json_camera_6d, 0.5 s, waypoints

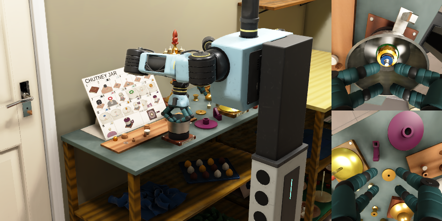R 197 -91 2320, 0 93 36, -91 15 -38, 30, tips 18 -23 131, 19 23 131, -19 23 131, -19 -23 132. L 45 62 2087, -9 98 19, 90 16 -41, 19, tips 19 18 109, 19 -17 110, -19 -13 108, -19 13 108. Base. Camera 887, -1 -93 -36
{"right": {"position": [0.197, -0.091, 2.320], "rotation": [0.409, 0.326, -0.852, -0.912, 0.151, -0.380], "gripper": 0.030, "thumb": [0.018, -0.023, 0.131], "index": [0.019, 0.023, 0.131], "middle": [-0.019, 0.023, 0.131], "ring": [-0.019, -0.023, 0.132]}, "left": {"position": [0.045, 0.062, 2.087], "rotation": [0.433, -0.139, 0.891, 0.897, 0.161, -0.411], "gripper": 0.019, "thumb": [0.019, 0.018, 0.109], "index": [0.019, -0.017, 0.110], "middle": [-0.019, -0.013, 0.108], "ring": [-0.019, 0.013, 0.108]}, "base": [0.000, 0.000, 0.000]}

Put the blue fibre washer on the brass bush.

{"right": {"position": [0.197, -0.091, 2.320], "rotation": [0.413, 0.323, -0.852, -0.911, 0.156, -0.382], "gripper": 0.030, "thumb": [0.018, -0.023, 0.131], "index": [0.019, 0.023, 0.131], "middle": [-0.019, 0.023, 0.131], "ring": [-0.019, -0.023, 0.131]}, "left": {"position": [0.045, 0.050, 2.082], "rotation": [0.433, -0.138, 0.890, 0.897, 0.163, -0.411], "gripper": 0.016, "thumb": [0.019, 0.018, 0.108], "index": [0.019, -0.013, 0.107], "middle": [-0.019, -0.013, 0.107], "ring": [-0.019, 0.013, 0.107]}, "base": [0.000, 0.000, 0.000]}
